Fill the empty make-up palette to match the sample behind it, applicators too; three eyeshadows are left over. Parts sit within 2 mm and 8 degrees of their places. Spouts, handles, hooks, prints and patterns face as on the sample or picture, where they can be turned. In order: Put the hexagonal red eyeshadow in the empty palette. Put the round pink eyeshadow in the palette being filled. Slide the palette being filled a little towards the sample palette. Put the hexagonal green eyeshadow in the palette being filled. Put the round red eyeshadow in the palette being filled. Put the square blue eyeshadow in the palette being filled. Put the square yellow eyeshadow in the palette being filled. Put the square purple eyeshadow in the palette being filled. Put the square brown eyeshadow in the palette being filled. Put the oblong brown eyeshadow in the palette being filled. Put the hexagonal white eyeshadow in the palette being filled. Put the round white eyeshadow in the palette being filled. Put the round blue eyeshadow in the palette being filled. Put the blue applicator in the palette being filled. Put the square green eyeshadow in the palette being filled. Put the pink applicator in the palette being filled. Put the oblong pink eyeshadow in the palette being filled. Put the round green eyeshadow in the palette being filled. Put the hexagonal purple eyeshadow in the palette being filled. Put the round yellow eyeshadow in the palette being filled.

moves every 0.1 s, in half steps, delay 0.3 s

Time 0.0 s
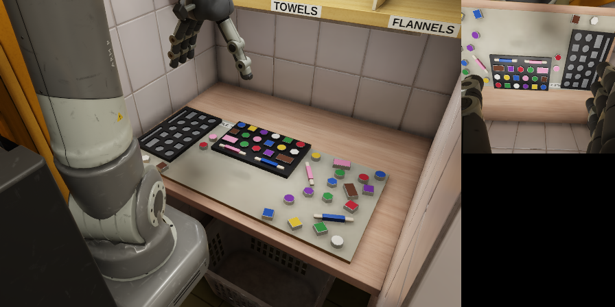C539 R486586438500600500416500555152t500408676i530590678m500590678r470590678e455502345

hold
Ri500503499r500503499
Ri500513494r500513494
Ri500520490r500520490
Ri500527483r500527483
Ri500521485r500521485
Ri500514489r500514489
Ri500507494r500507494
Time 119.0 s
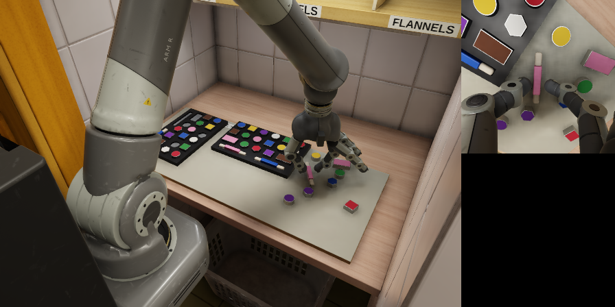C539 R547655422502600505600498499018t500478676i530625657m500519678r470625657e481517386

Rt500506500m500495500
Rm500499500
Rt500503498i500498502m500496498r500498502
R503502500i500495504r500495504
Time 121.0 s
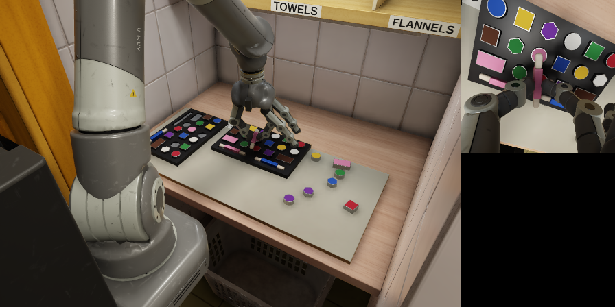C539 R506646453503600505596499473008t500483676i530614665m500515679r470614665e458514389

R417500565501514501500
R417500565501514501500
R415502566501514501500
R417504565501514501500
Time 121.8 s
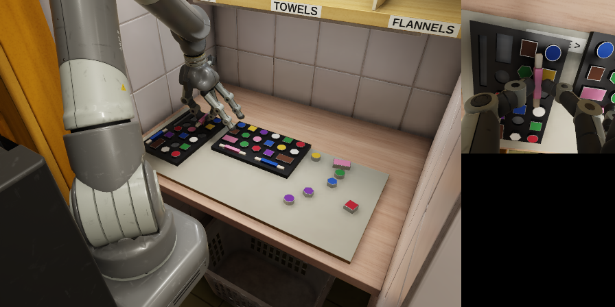C539 R468647482503600505588500453008t500483676i530614665m500515679r470614665e439523401

R462514530501510501500
R478512518503506500500
R489512509
R497510503
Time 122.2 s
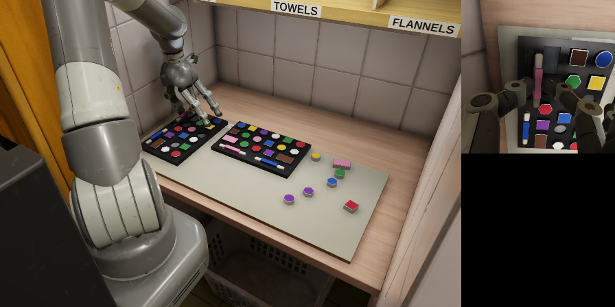C539 R454650492503600504583499444008t500483676i530614665m500515679r470614665e432530407

R503506500
hold
hold
hold
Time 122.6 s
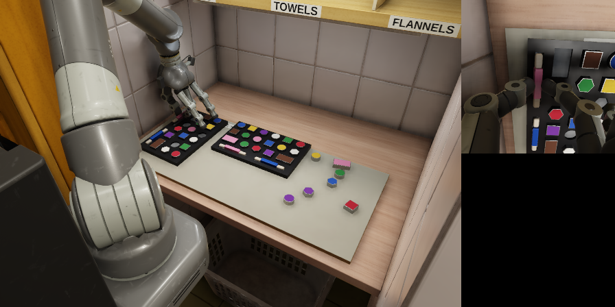C539 R453653493503600505582500443008t500483676i530614665m500515679r470614665e431531408

R499502499
R497504497
R497504497500502500500
hold
R501502499
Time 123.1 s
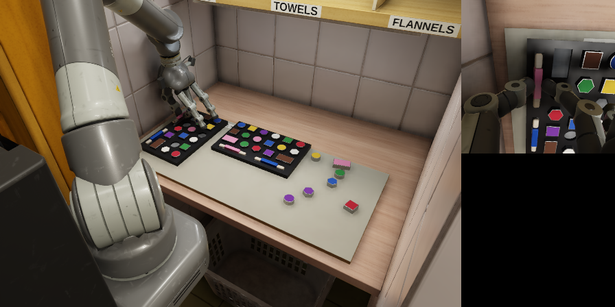C539 R453653493503600505582500443008t500483676i530614665m500515679r470614665e431531408

R501504499t500502500i500499501m500495498r500499501
R500502500t500501500i500500501m500499500r500499500
R500500500t500499500i500500499m500501500r500500499
Rt500498499i500500499m500503500r500501499
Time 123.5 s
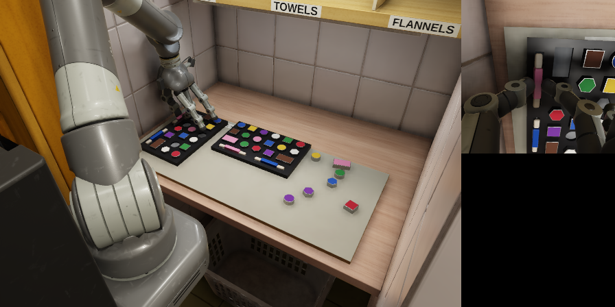C539 R453653493503600505582500443008t500483676i530613665m500514679r470614666e430531408

R501496499t500497500i500500499m500504500
R500488500t500497500
R501480499t500496500i500503498m500504500r500503498
R510478495500498500500t500488500i500506496m500511500r500506496
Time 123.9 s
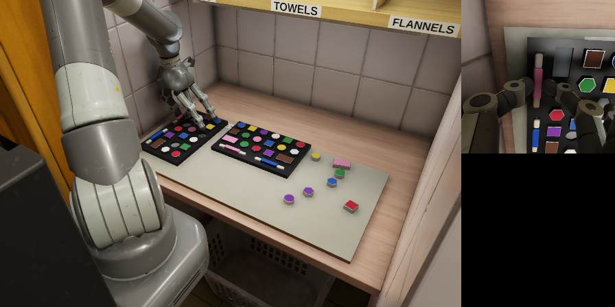C539 R453653493503600505582500443012t500482676i530613665m500516679r470614665e430531408

R521478489t500481500i500509494m500518499r500508494
R541482478500496500500t500485500i500508495r500506495
R561486466500494500500i500505496r500504496
R580490457499494501500
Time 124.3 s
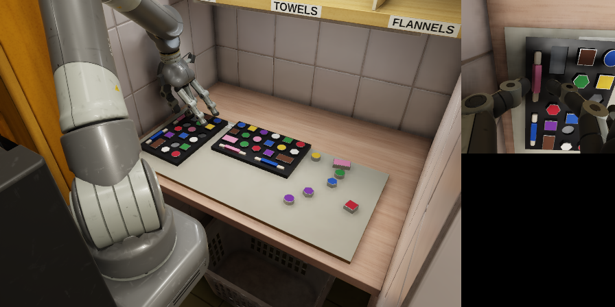C539 R455649492503600505582500443034t500471676i530619661m500528679r470620661e432529406

R591494451497494500500i500501499
R595496449499494499500i500504497r500501499
R597498447500494500500
R595500446500494500500i500502498
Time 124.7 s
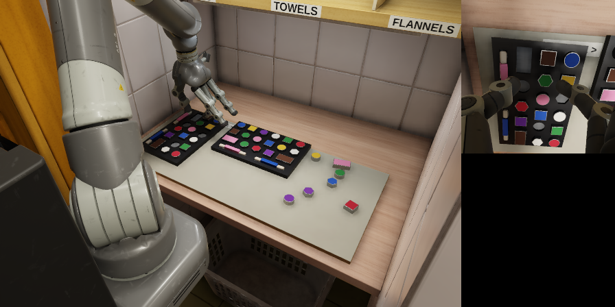C539 R472646482503600505585500447052t500462676i530622660m500537678r470624657e440524402

R597500447499494499500
R594500448499494499500
R595500446499494499500
R597500447499494499500
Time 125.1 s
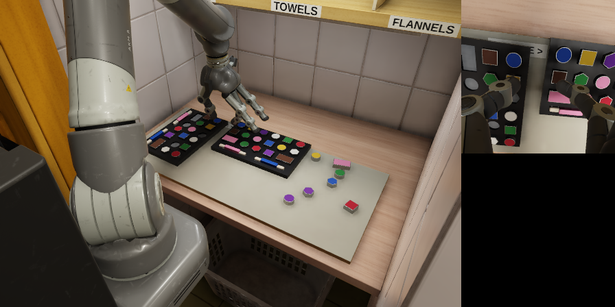C539 R494646471503600505588500452052t500462676i530625657m500537678r470624657e451520398

R597500447500494500500
R595500449500494500500
R597500447500494497500
R595500446500494497500
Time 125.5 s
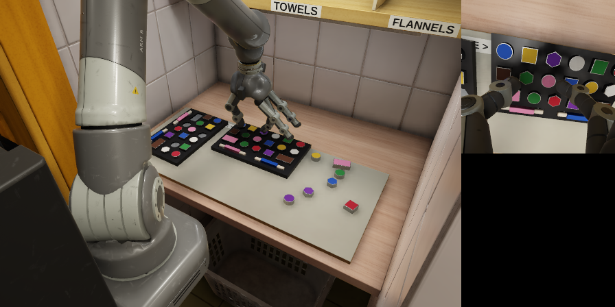C539 R515646459503600505590500456052t500462676i530625657m500537678r470624657e461519396

R594500448499494499500
R595500449500494500500
R595504449500494500500
R595508446499494499500
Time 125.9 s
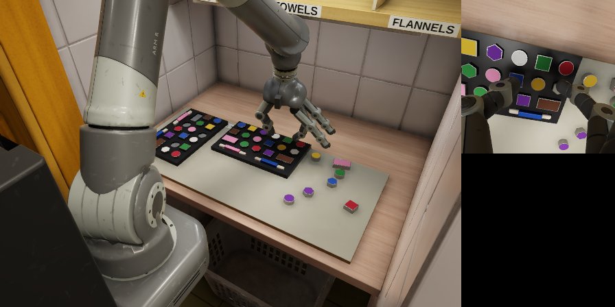C539 R537646448503600505592499461052t500462676i530625657m500537678r470624657e472519395

R594510448500494497500
R581512455501494499500
R566512463501494499500e538522502
R544512475e526518504
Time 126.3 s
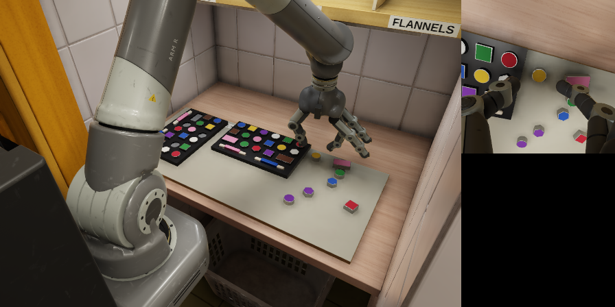C539 R558648436503600505594499466052t500462676i530625657m500537678r470624657e484523394

R526510486499498499500
R515504492
hold
hold
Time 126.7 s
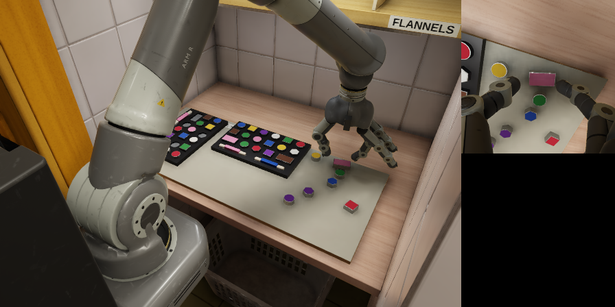C539 R569651430503600505595499469052t500462676i530625657m500537678r470624657e491527394

hold
R499512499
R497524500
R499528501
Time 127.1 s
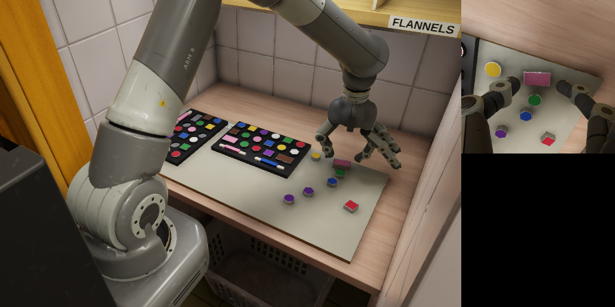C539 R570651430503600505595498469052t500462676i530625657m500537678r470624657e492527395

R500522500t500505500m500496500
R501512499t500506500m500495500
R500504500m500495500
Rt500506500m500495500
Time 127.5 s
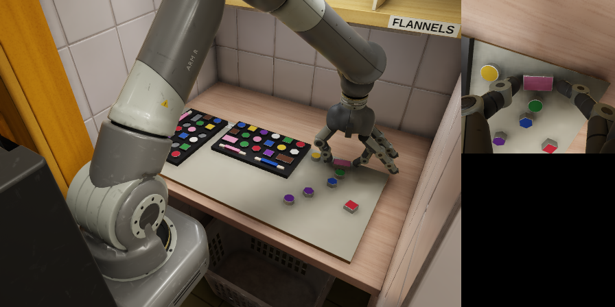C539 R570656430503600505595498469051t500462676i530625657m500536678r470624657e493529396

Rt500506499m500495500
Rt500503499i500499501m500497499r500499501
Rt500503499i500495505m500497499r500497503
R501488499i500493506r500496504
R500474500r500494505
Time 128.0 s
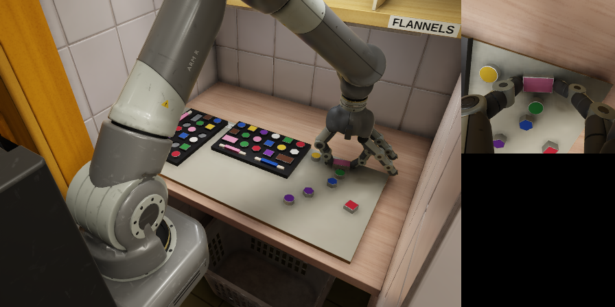C539 R569656430503600505595499469042t500466676i530625657m500532678r470624657e493529396

R492466506501496499500r500492506
R481466512500490500500i500497503
R463472523500482500500
R446478535500476500500
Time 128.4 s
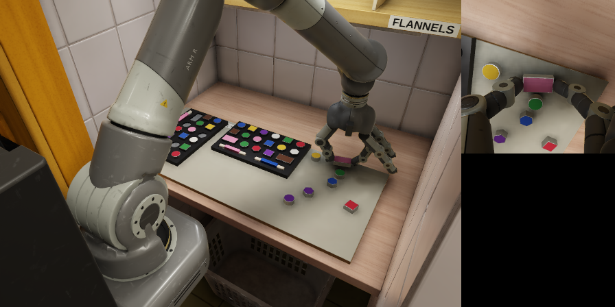C539 R569652430504600505595498470043t500466676i530618662m500532678r470618663e491527394

R431486543499472501500i500500499r500498501
R420492552499472501500
R413496554500472500500i500499500r500499501
R413498554501472501500i500497502
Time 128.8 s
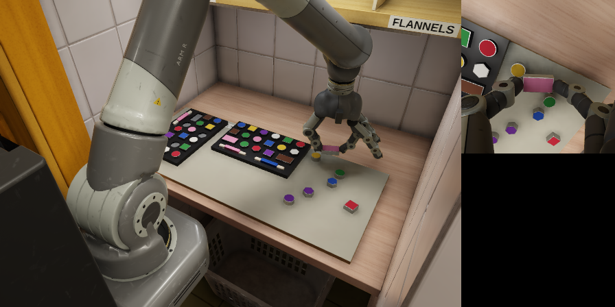C539 R557647438503600506599498487043t500466676i530616665m500532678r470614665e485523393

R415500552500472503500
R416500553499474501500
R413500556499474501500
R413500554501472501500
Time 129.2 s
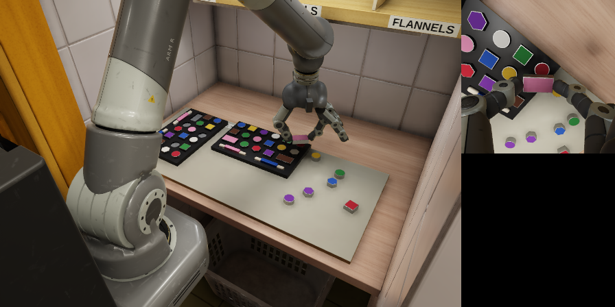C539 R538646449501600506600499509043t500466676i530614665m500532678r470613666e477520392

R416500553501472501500
R416498553499472501500
R415500555499472501500
R413500554501472501500
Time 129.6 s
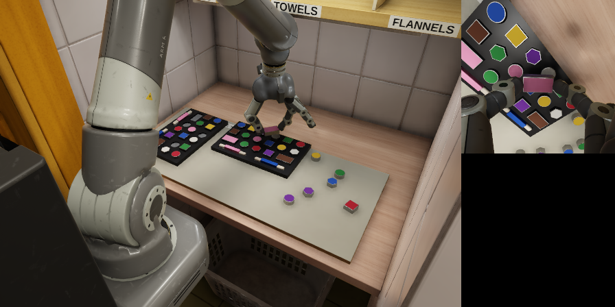C539 R519646461499600506595499530043t500466676i530613666m500532678r470613666e470519394

R416498553501472501500
R416500553501472501500
R415504555500472500500
R413504554500472500500
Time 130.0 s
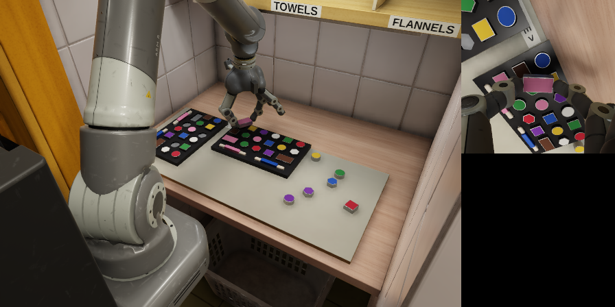C539 R499646473497600505586499550043t500466676i530613666m500532678r470613666e465520397

R413506554501472501500
R417510552500472503500
R428514546499472501500
R441516538500474500500
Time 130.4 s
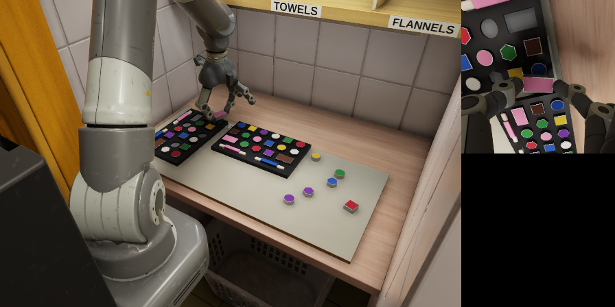C539 R480647485496600505573500568043t500466676i530613666m500532678r470613666e460524403

R459514525501482501500
R475510515501488501500
R490512508
R499514501
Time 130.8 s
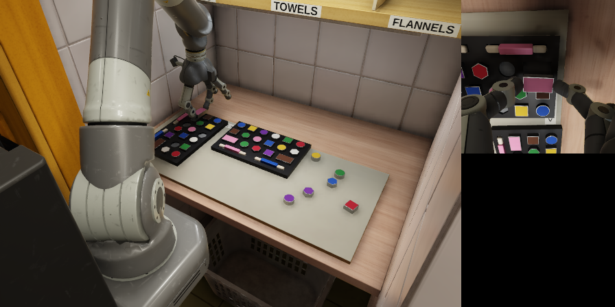C539 R466650494495600503559501581043t500466676i530613666m500532678r470613666e456529409

hold
R501502499
hold
hold
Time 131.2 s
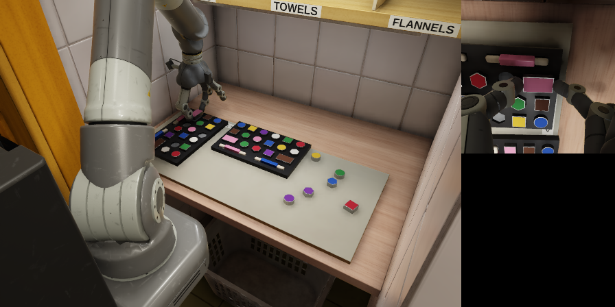C539 R465653495495600503557500582043t500466676i530613666m500532678r470613666e456530410

R501502499
R500504497
R499504499
R500502500t500502499
Rt500501500m500499500
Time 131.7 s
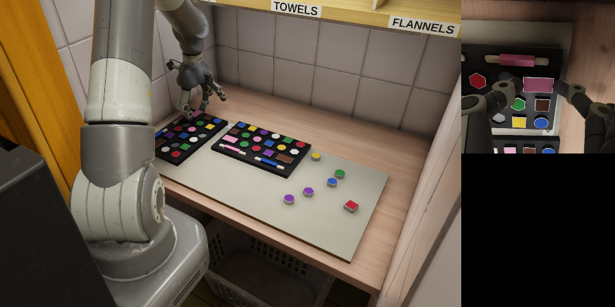C539 R465653494495600503557500582043t500466676i530613666m500532678r470613666e456530410

Rt500499500m500501500
R500498500t500498500m500503500
R500496500t500498500
R500488500
